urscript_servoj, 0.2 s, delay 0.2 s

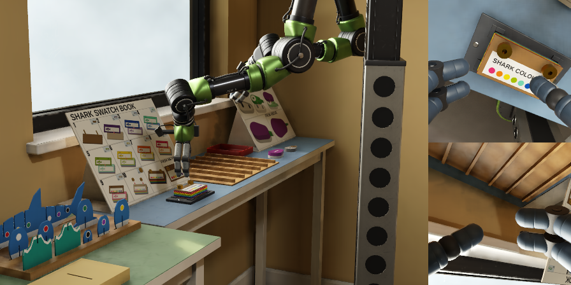R joints -37 -28 122 -51 -79 -62, 382 -132 1002, 50 15 -85, -39 92 -7, 27, tips 0 -22 129, 12 21 130, -12 22 130. L joints 26 5 73 37 -93 66, 441 322 848, 0 0 -100, 9 -100 0, 54, tips 0 36 140, 12 -35 141, -12 -35 142. Torso joints 811. Base. Camera -15 2164 1270, 19 -97 -18, -98 -20 0
servoj([-0.6375, -0.4911, 2.1235, -0.8834, -1.3746, -1.0872]) # right
rq_move(200) # right
set_thumb([0.000, -0.022, 0.129]) # right
set_index([0.012, 0.021, 0.130]) # right
set_middle([-0.012, 0.022, 0.130]) # right
servoj([0.4530, 0.0786, 1.2744, 0.6487, -1.6279, 1.1539]) # left
rq_move(146) # left
set_thumb([0.000, 0.036, 0.140]) # left
set_index([0.012, -0.035, 0.141]) # left
set_middle([-0.012, -0.035, 0.142]) # left
set_torso([0.811])
set_base([0.000, 0.000, 0.0000])

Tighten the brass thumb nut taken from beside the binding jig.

set_thumb([0.000, -0.023, 0.129]) # right
set_index([0.012, 0.022, 0.130]) # right
rq_move(0) # left
set_thumb([0.000, 0.073, 0.146]) # left
set_index([0.012, -0.073, 0.146]) # left
set_middle([-0.012, -0.073, 0.147]) # left
